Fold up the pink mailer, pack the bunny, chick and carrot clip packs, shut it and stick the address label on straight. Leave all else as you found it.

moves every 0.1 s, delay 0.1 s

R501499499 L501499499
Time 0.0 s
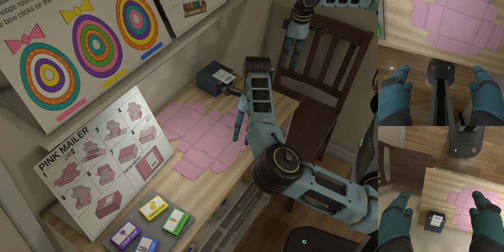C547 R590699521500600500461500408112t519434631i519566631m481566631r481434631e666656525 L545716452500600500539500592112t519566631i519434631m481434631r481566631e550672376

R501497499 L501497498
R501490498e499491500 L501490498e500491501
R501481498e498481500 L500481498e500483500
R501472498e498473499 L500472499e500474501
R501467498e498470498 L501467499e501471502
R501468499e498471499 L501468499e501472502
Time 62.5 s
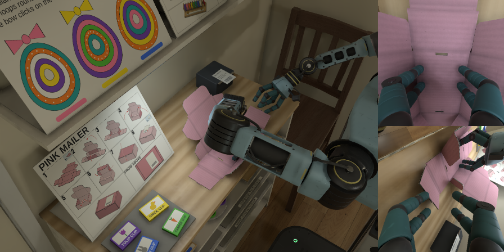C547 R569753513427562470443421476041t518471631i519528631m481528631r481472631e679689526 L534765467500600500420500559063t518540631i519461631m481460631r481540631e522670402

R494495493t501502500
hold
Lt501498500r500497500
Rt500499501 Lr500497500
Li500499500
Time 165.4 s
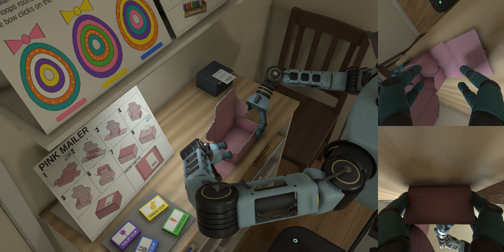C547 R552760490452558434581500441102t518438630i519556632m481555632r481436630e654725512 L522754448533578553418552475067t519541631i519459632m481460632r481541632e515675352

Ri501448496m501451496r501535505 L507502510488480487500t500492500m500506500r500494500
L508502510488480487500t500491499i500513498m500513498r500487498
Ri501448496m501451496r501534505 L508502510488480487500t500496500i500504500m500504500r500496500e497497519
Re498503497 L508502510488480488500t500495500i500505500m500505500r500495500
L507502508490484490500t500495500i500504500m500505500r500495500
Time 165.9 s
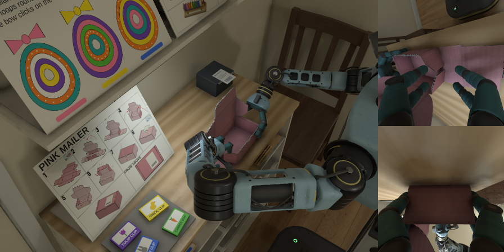C547 R552760490452558434581500441102t518438630i519556632m481555632r481436630e654725512 L525755453533581548441558444049t519533631i519468631m481468631r481532631e514671360

L504501505494490494500t500495500i500505500m500505500r500495500
Lt500496499i500506499m500506499r500494499
Ri501448496m501450496r501533505 Lt500486497i500521494m500521494r500479494
Lt500496500i500507499m500507499r500493499
Lt500503501i500495501m500495501r500504501
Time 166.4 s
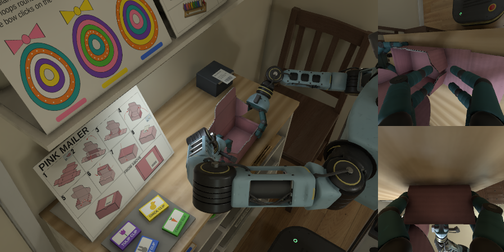C547 R552760490452558434581500441102t518438630i519556632m481555632r481436630e654725512 L527755455534582547452557433023t519521629i519482628m481482629r481518629e514671363

L502500501i500490503
L507500508501499501500
Ri501448495m501451496r501533505 L513500517502499502500i500497501m500497501
L518499524502499503500
L520499527502500503500
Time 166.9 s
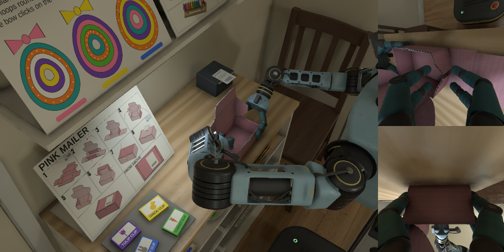C547 R552760490452558434581500441102t518438630i519556632m481555632r481436630e654725512 L529755458532582548452558434037t519527631i519474631m481473631r481526631e513670365

Rt500531504i501448495m501450496r501532505 L521499526502500504500
L519500525503500504500
L514500522504500505500
L507500519505500505500
L500499514504500505500t500499501
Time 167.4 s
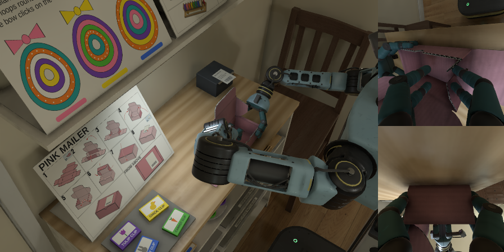C547 R552760490452558434581500441102t519438630i519556632m481554632r481436630e654725512 L536755469527582551449557436038t519528631i519474631m481473631r481527631e514666378

L497499510503499504500
Rt499531504i501448495m501450495r501532505
Ri501447495m501450495r501532505 Lt500499500
Ri501447495m501450495r501531505 L504499497498500497500t500499500r500498501
Ri501447495m501450495r501531505 L510500493496500494500
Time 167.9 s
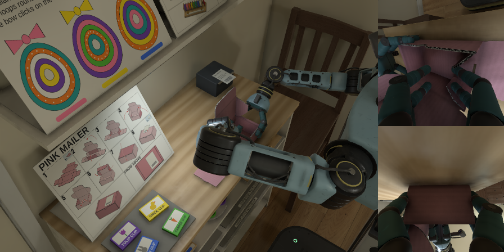C547 R552760490452557434581500441102t518438630i519555632m481554632r481435630e654725512 L535755472524581553447557437037t519527632i519474631m481473631r481528631e516664382

Ri501448495m501450495r501531505 L514500489494500491500
Ri501447495m501450495r501531505 L515500488494500491500t500499499r500498500
Ri501447495m501450495r501531505 L512499492496501493500
Ri501447495m501450495r501531505 L506496496t500502499i500498500m500498500r500501499
Ri501447495m501450495r501531505 L498482498t500503500r500502499
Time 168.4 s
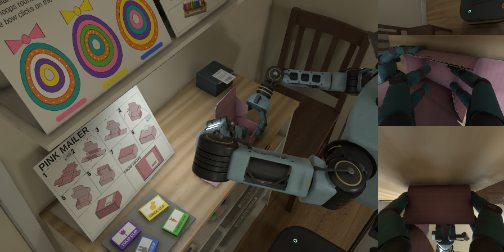C547 R552760490452557434581500441102t518438630i519555632m481554632r481435630e654725512 L540755469532582547453557433036t518526631i519474631m481473631r481526632e515666380

Ri501447495m501450495r501531505 L491467496t500503500i500498500r500503499
Ri501447495m501450495r501531505 L483464486502500499500r500502500
Ri501447495m501451495r501531505 L476472473503500498500
Ri501447495m501451495r501531505 L471483462505499496500
Ri501447494m501451495r501531505 L469492456506498496500
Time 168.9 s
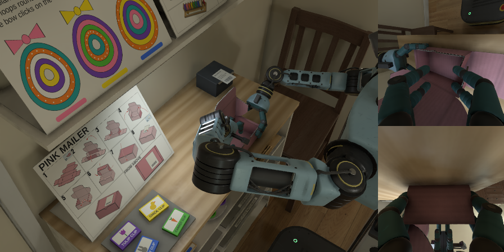C547 R552760490452557434581500441101t518437630i519555632m481554632r481435630e654725512 L535744463534580549454560434041t518529631i519472631m481472631r481529631e514664371

Ri501447494m501451495r501531505 L469501455507492496500
Ri501447494m501451495r501531505 L470509456508485496500e513525438
Ri501447494m501451495r501531505 L472514459509479496500e517527442
Ri501447494m501451495r501531505 L474517462510476496500e521527444
Ri501447494m501451495r501531505 L474517464510475496500e525522451
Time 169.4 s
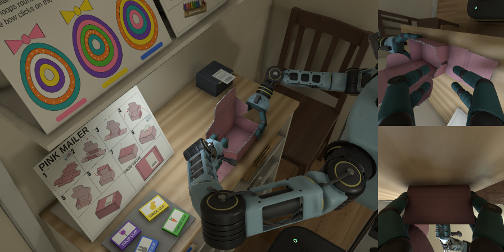C547 R552760490452558434581500441102t518437630i519555632m481554632r481435630e654726512 L523745447530573562467569435041t518529631i519472631m481472631r481529631e518672345

Ri501447494m501451495r501531505 L475520465509475497500
Ri501447494m501451495r501531505 L478526469508478497500
Ri501447494m501451495r501531505 L482532475506483498500
Ri501447494m501451495r501531505 L489527483504490499500
Ri501447494m501451495r501531505
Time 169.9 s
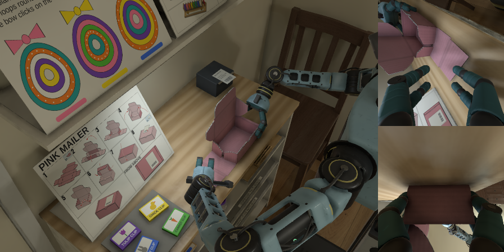C547 R552760490452558434581500441102t518437630i519555632m481554632r481435630e654725512 L512755433509562578493578438041t518529631i519472631m481472631r481529631e526680329

Ri501447494m501450495r501531505 L498505497500498500500
Ri501447494m501450495r501531505
Ri501447494m501450495r501531505
Ri501447494m501450495r501531505
Ri501447494m501450495r501531505 L501501500
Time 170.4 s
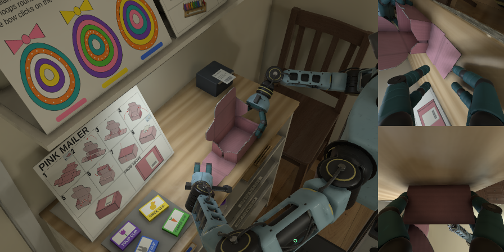C547 R552760490452558434581500441102t518437630i519555632m481554632r481435630e654725512 L510758432507562579495579439041t518529631i519472631m481472631r481529631e527682328

Ri501447494m501450495r501531505 L502503502
Ri501447494m501450495r501531505 L501505503500501500500
Ri501447494m501450495r501531505 L501506504
Ri501447494m502450495r501531505 L502506504
Ri502446494m502450495r501531505 L503504505
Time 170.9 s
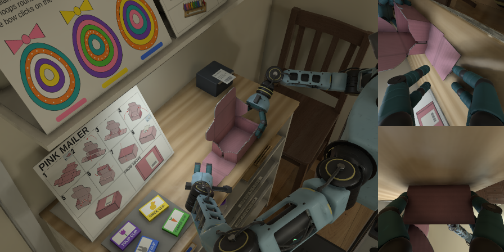C547 R552760490452558434581500441102t518437630i519555632m481554632r481435630e654725512 L511760433508562578494579439041t518529631i519472631m481472631r481529631e526683329

Ri502446494m502450495r501531505 L503502504
Ri502446494m502450495r501531505
Ri502446494m502451495r501531505 L502500501
Ri502446494m502451495r501531505
Ri502446494m502451495r501531505
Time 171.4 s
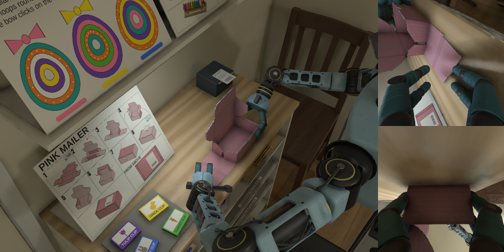C547 R552760490452558434581500441102t518437630i519555632m481554632r481435630e654725512 L511760434508562578494579439041t518529631i519472631m481472631r481528631e525683331

Ri502446494m502451495r501531505 L501500501t501500501
Ri502446494m502451495r501531505
Ri502446494m502450495r501531505
Ri502446494m502450495r501531505
Ri502446494m502450495r501531505
Ri502446494m502451495r501531505
Ri502446494m502451495r501531505 L502500502t500501500
Ri502446494m502451495r501531505 Lr500502500
Ri502446494m502451495r501531505 L502500503
